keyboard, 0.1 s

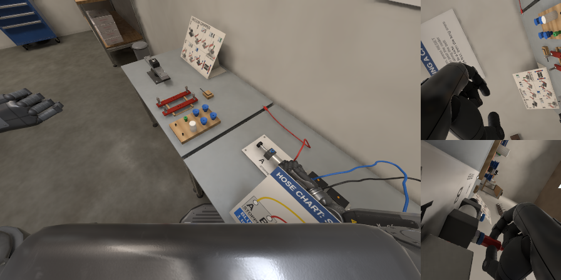R 346 554 256, 30 20 93, -95 -6 31, 0, tips 16 36 105, 18 58 108, 6 45 63, -10 43 55, -22 42 50. L -450 272 305, 1 27 96, -100 5 0, 16, tips 17 -26 106, 17 -69 108, 6 -44 74, -10 -40 66, -21 -39 60. Base. Head 0 56. Camera 640, 0 83 55, 100 0 0

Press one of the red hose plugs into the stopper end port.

R> f1 x1 thumb -3 -12 9 index -3 12 10 L> x1
